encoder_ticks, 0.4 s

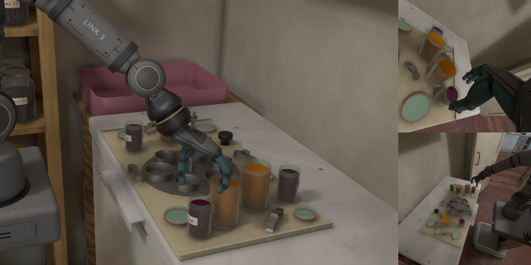R joints -22 2 -48 130 -23 13 31, 417 -183 119, 0 0 -100, 81 -59 0, 59, tips 13 4 105, 18 75 106, 3 75 105. Torso joints 554. Base. Camera 71 -927 562, 38 84 -39, 92 -39 5
1799,2067,1498,3528,1787,2202,2399,59,13,4,105,18,75,106,3,75,105,554,0,0,2048

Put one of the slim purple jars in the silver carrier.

1820,2095,1511,3524,1840,2184,2363,59,13,3,105,18,76,106,3,76,105,554,0,0,2048
